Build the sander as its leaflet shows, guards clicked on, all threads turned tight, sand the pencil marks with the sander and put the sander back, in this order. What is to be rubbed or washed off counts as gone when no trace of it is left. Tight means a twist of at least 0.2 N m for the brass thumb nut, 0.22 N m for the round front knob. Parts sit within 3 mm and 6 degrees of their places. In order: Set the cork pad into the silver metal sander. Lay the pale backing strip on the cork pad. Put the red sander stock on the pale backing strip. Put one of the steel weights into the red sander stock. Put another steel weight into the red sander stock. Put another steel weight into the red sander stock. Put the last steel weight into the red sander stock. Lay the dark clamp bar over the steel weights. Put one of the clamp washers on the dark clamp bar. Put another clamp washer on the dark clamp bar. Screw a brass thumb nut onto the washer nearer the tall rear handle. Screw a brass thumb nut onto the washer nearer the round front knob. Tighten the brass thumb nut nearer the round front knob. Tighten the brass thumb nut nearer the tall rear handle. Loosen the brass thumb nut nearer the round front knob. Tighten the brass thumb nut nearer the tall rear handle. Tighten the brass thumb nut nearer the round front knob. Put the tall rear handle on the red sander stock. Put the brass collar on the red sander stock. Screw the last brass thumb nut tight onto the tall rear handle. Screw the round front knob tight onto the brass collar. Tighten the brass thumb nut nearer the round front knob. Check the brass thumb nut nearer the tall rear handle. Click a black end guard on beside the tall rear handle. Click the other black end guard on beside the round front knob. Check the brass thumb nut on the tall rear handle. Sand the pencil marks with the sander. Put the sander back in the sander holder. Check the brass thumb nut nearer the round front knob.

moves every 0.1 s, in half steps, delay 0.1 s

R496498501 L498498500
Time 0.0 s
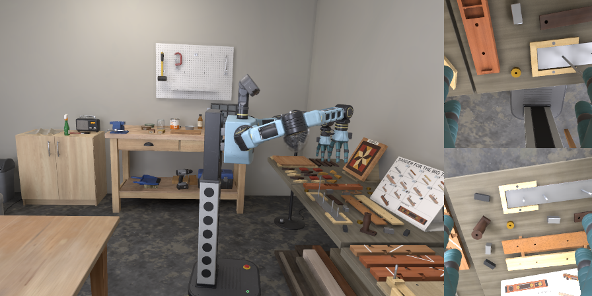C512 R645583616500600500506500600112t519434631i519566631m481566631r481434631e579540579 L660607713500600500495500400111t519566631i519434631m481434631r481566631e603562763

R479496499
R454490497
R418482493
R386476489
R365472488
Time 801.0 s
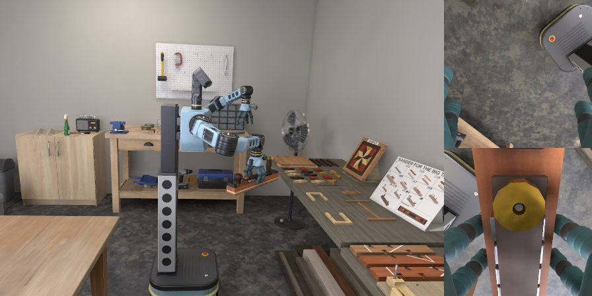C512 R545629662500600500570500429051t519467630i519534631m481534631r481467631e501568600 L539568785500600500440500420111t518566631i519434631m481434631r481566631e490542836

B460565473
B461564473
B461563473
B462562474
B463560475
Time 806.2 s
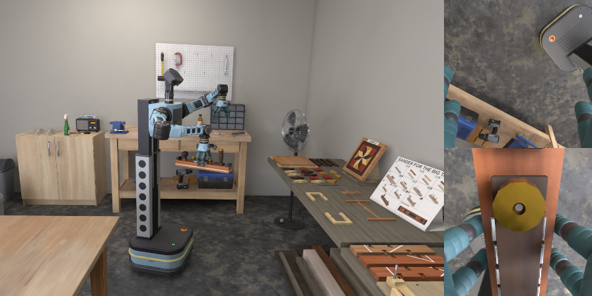C512 R476629731500600500459500409051t519467630i519534631m481534631r481467631e418570682 L502568850500600500421500438111t518566631i519434631m481434631r481566631e468542912

hold
B500499499
B499494496
B497488491
B495481487
B493474482
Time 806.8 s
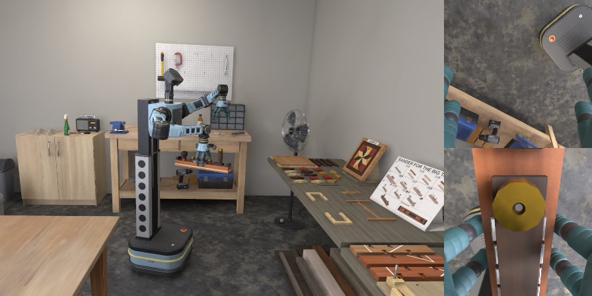C512 R474629728500600500458500409051t519467630i519534631m481534631r481467631e414570677 L502568846500600500420500440111t518566631i519434631m481434631r481566631e468542907

B492468478
B490462473
B489457469
B487451466
B485447463
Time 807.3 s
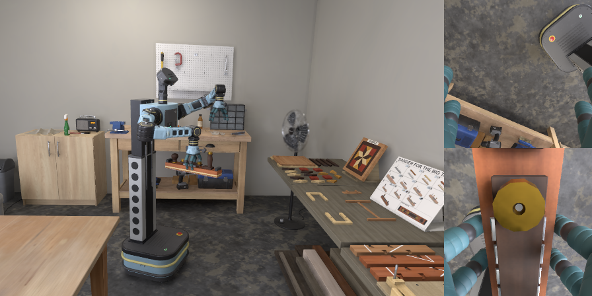C512 R457629703500600500450500414051t519467630i519534631m481534631r481467631e391570657 L496568818500600500415500447111t518566631i519434631m481434631r481566631e468542880

B484442459
B483439456
B482435454
B481433453
B481431451
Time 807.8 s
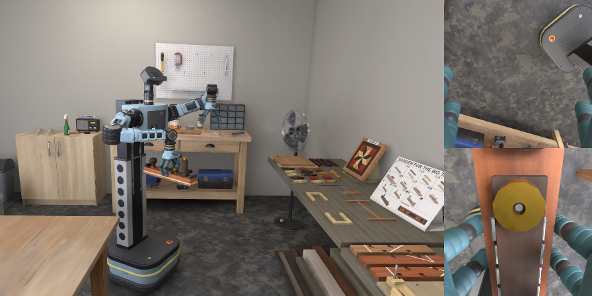C512 R424629666500600500437500423051t519467630i519534631m481534631r481467631e350570630 L480568773500600500408500461111t518566631i519434631m481434631r481566631e462542838

B480429450
B479428449
B479428449
B480429449
B480429450
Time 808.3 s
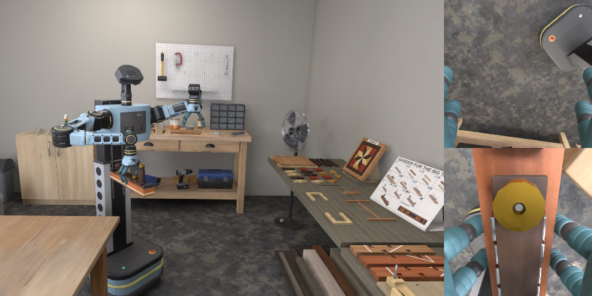C512 R378629629500600500424500435051t519467630i519534631m481534631r481467631e299570607 L452568724500600500402500479111t518566631i519434631m481434631r481566631e447542791

B480431451
B481433452
B482436454
B483439457
B484443460
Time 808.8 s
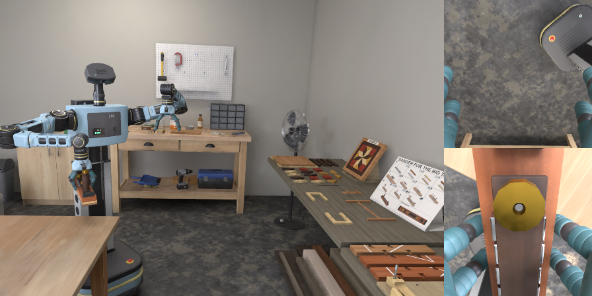C512 R329629603500600500414500450051t519467630i519534631m481534631r481467631e248570596 L419568683500600500400500496111t518566631i519434631m481434631r481566631e426542751

B486447463
B487452466
B489457470
B490463474
B492469478
